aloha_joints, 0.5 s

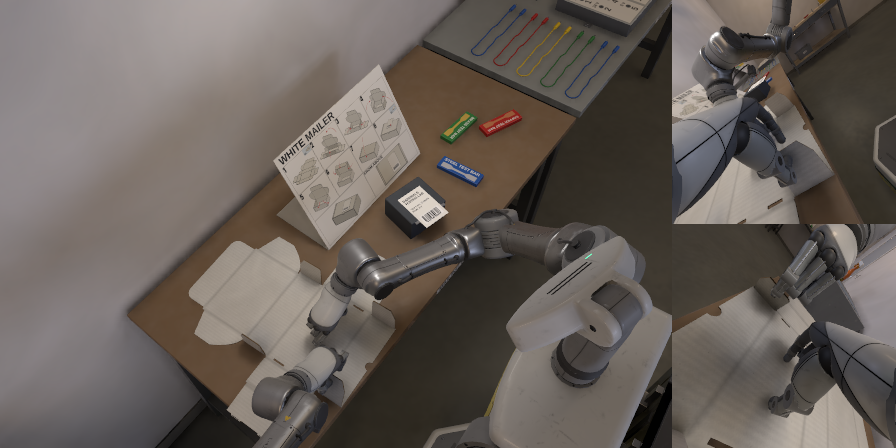R joints 33 29 -50 110 51 -65 -29, 551 -10 18, 22 1 -98, 0 100 1, 41, tips 12 11 134, 15 88 134, 7 47 78, -11 44 69. L joints 64 61 -96 126 78 -17 -19, 457 82 54, 0 -22 -98, 0 98 -22, 11, tips 17 -31 122, 18 -70 124, 7 -47 80, -11 -43 72. Torso joints 754. Base. Camera 96 428 1376, 37 -43 -82, -81 -58 -7
[1.111, 1.068, -1.667, 2.199, 1.356, -0.289, -0.324, 0.11, 0.017, -0.031, 0.122, 0.018, -0.070, 0.124, 0.007, -0.047, 0.080, -0.011, -0.043, 0.072, 0.579, 0.512, -0.872, 1.928, 0.897, -1.133, -0.513, 0.39, 0.012, 0.011, 0.134, 0.015, 0.088, 0.134, 0.007, 0.047, 0.078, -0.011, 0.044, 0.069, 0.754, 0.000, 0.000, 0.000]

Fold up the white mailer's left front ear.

[1.109, 1.065, -1.666, 2.197, 1.354, -0.289, -0.321, 0.10, 0.017, -0.032, 0.122, 0.018, -0.069, 0.124, 0.007, -0.047, 0.080, -0.011, -0.043, 0.071, 0.571, 0.507, -0.879, 1.905, 0.898, -1.123, -0.523, 0.43, 0.012, 0.009, 0.134, 0.016, 0.092, 0.136, 0.007, 0.047, 0.078, -0.011, 0.044, 0.069, 0.753, 0.000, 0.000, 0.000]
